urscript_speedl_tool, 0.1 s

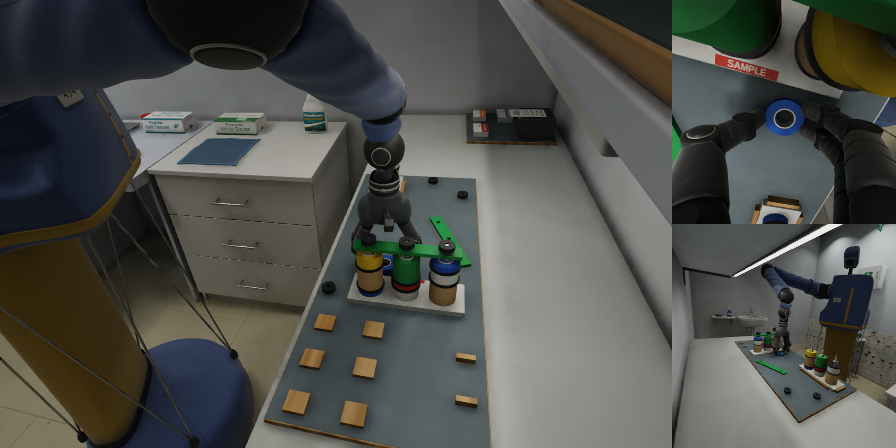R 63 565 680, -1 100 -1, -100 -1 5, 43, tips 0 -34 176, 15 31 178, -15 31 177. Camera 600, -5 56 83, 100 8 0

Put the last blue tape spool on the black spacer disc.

speedl(in_tool([-0.012, -0.001, -0.157, 0.00, 0.00, 0.00]), a=5)
rq_move(208)
set_thumb([0.000, 0.000, 0.000])
set_index([0.000, 0.000, 0.000])
set_middle([0.000, 0.000, 0.000])
